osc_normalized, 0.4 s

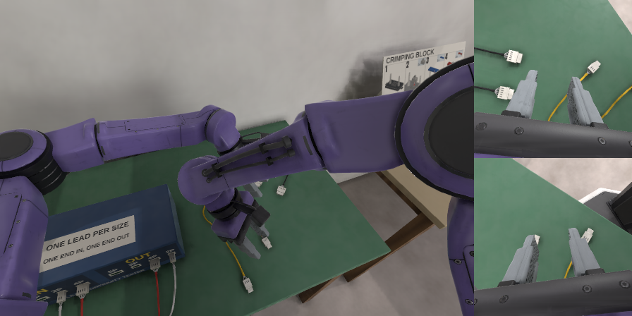R 325 -24 118, -17 -51 -84, -93 36 -2, 42. L 479 -27 118, -15 -53 -84, -95 32 -2, 42. Base. Camera 129 6 612, 67 5 -74, 8 -100 0

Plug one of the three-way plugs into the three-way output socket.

[-0.152, 0.051, -0.127, 0.021, 0.003, -0.462, 0.10, -0.187, -0.171, -0.125, 0.018, -0.004, -0.434, 0.10, 0.000, 0.000, 0.000]
